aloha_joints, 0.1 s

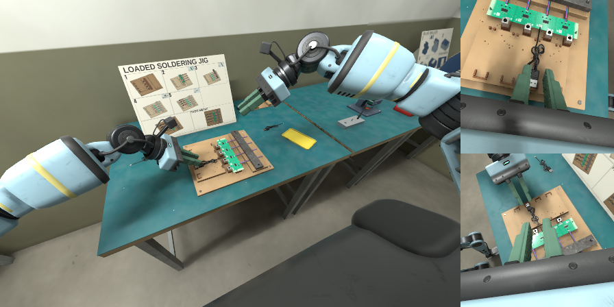R joints 128 60 -87 93 -52 62 -48, 579 -226 212, 19 74 -65, 97 -25 1, 17. L joints 110 21 -85 81 -74 50 -39, 578 -56 60, 2 -72 -69, -100 -3 0, 19. Torso joints 327. Base. Head -23 46. Camera 214 -31 449, 64 -27 -72, -38 -92 0
[1.924, 0.369, -1.481, 1.413, -1.291, 0.867, -0.689, 0.17, 2.239, 1.042, -1.512, 1.630, -0.904, 1.076, -0.840, 0.15, 0.327, 0.000, 0.000, 0.000, -0.394, 0.804]

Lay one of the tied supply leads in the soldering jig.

[1.979, 0.410, -1.479, 1.450, -1.250, 0.895, -0.675, 0.17, 2.249, 1.037, -1.507, 1.624, -0.902, 1.087, -0.832, 0.15, 0.326, 0.000, 0.000, 0.000, -0.394, 0.804]
